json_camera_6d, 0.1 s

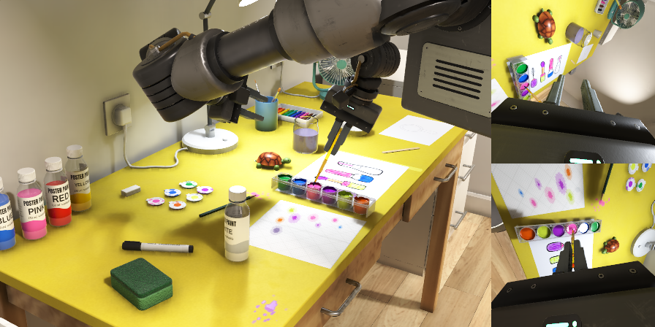R 182 -35 1267, -33 81 49, -86 -47 19, 5. L 30 -123 1330, 69 22 69, 22 -97 9, 33. Camera 591, 1 -92 -40
{"right": {"position": [0.182, -0.035, 1.267], "rotation": [-0.380, 0.361, -0.851, -0.863, -0.470, 0.186], "gripper": 0.005}, "left": {"position": [0.030, -0.123, 1.330], "rotation": [-0.688, -0.087, 0.721, 0.217, -0.972, 0.090], "gripper": 0.033}}

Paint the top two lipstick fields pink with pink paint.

{"right": {"position": [0.193, -0.057, 1.283], "rotation": [-0.401, 0.358, -0.843, -0.855, -0.477, 0.204], "gripper": 0.000}, "left": {"position": [0.030, -0.123, 1.330], "rotation": [-0.688, -0.087, 0.721, 0.217, -0.972, 0.090], "gripper": 0.033}}
